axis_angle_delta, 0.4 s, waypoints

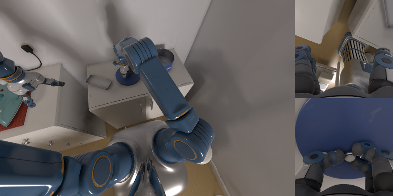R 586 -16 834, 0 0 -100, 82 -57 0, 11, tips 0 -10 106, 16 23 108, -16 23 109. L 401 370 1051, 0 0 -100, 48 -88 0, 115, tips 0 72 116, 15 -71 117, -15 -71 117. Camera 41 -18 1468, 43 -13 -90, -28 -96 0

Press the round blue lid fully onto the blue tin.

right position: 0.1 -1.6 5.1; rotation: 0.85 -0.50 0.14 0.1; gripper: 0.8; thumb: 0.0 0.1 -0.1; index: -0.1 -0.1 -0.1; middle: 0.0 -0.1 -0.1
left position: -0.1 0.0 0.0
